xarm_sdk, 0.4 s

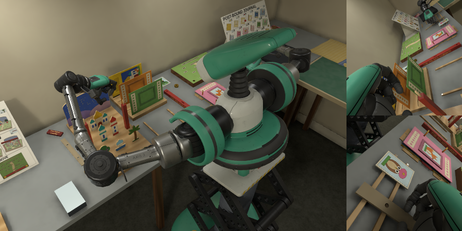R 377 -559 3, -1 1 -100, 0 100 1, 8, tips 18 30 106, 18 63 108, 6 43 67, -10 40 60, -21 40 54. L 477 290 261, 7 -26 -96, -23 94 -26, 17, tips 17 -24 107, 17 -69 108, 6 -43 74, -10 -41 66, -21 -39 60. Base. Camera -374 664 992, 56 -47 -68, -65 -76 0
right.set_servo_cartesian([376.9, -559.4, 3.3, 179.6, -0.4, 179.9])
right.set_gripper_position(71)
right.move_thumb(17.7, 30.0, 106.5)
right.move_index(18.0, 62.7, 108.1)
right.move_middle(6.3, 43.4, 67.4)
right.move_ring(-9.8, 40.1, 60.0)
right.move_little(-20.9, 39.8, 54.5)
left.set_servo_cartesian([477.0, 290.3, 261.2, -164.7, 0.1, -166.0])
left.set_gripper_position(151)
left.move_thumb(16.8, -24.2, 106.6)
left.move_index(16.9, -69.2, 107.8)
left.move_middle(6.4, -43.4, 73.7)
left.move_ring(-9.9, -40.6, 66.3)
left.move_little(-21.1, -38.7, 59.8)
base.move(0.0, 0.0, 0.0)

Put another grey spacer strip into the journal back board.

right.set_servo_cartesian([377.1, -542.3, 31.6, 179.6, -0.3, 179.9])
right.set_gripper_position(0)
right.move_thumb(18.6, 36.9, 103.4)
right.move_index(19.1, 54.7, 105.0)
right.move_middle(6.4, 43.4, 63.4)
right.move_ring(-9.9, 41.1, 57.8)
right.move_little(-21.2, 40.6, 51.8)
left.set_servo_cartesian([477.0, 290.5, 261.1, -164.7, 0.1, -166.0])
left.set_gripper_position(153)
left.move_middle(6.4, -43.1, 73.3)
left.move_ring(-9.9, -40.7, 65.7)
left.move_little(-20.8, -38.7, 59.8)
base.move(0.0, 0.1, 0.0)
